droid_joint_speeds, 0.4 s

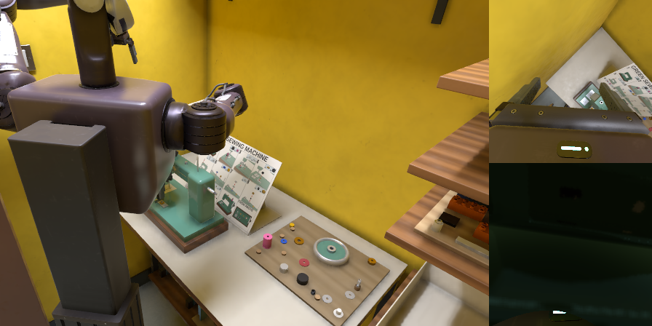R joints 87 7 -112 98 -69 -7 -153, 377 19 112, 0 -1 -100, -45 -89 0, 22. L joints 147 27 -129 79 -74 34 137, 602 217 553, 38 -1 -92, 0 -100 1, 110. Torso joints 808. Base. Camera -601 -372 822, 87 7 -48, 11 -99 6

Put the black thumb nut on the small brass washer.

[-0.02, -0.02, -0.02, -0.09, 0.02, 0.03, -0.07, 1.00, 0.00, 0.00, 0.00, 0.00, 0.00, 0.00, 0.00, 0.00, 0.000, 0.000, 0.000, 0.000]
